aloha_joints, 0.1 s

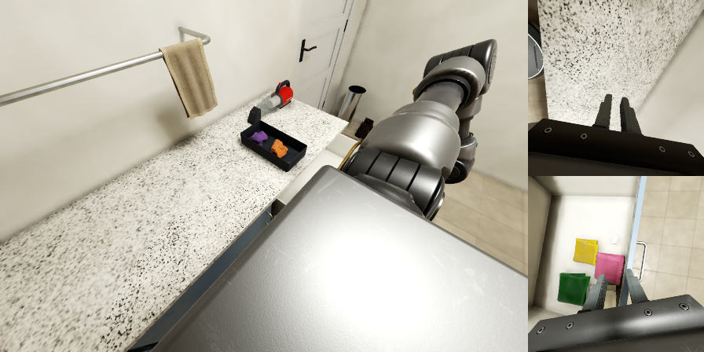R joints -9 100 -115 108 51 -25 -33, 3 -706 285, 22 -37 -90, -93 -37 -7, 34. L joints 123 58 -118 142 -62 -15 84, 457 295 517, 47 -17 -87, 88 11 46, 16. Torso joints 806. Base. Head -48 52. Camera 101 -55 908, 41 -46 -79, -74 -67 0
[2.149, 1.008, -2.056, 2.472, -1.089, -0.262, 1.469, 0.14, -0.161, 1.741, -1.999, 1.881, 0.882, -0.429, -0.584, 0.31, 0.806, 0.000, 0.000, 0.000, -0.836, 0.909]

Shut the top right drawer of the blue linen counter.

[2.149, 1.008, -2.056, 2.472, -1.090, -0.263, 1.470, 0.14, -0.193, 1.664, -2.101, 1.770, 1.028, -0.428, -0.403, 0.31, 0.806, 0.000, 0.000, 0.000, -0.833, 0.909]
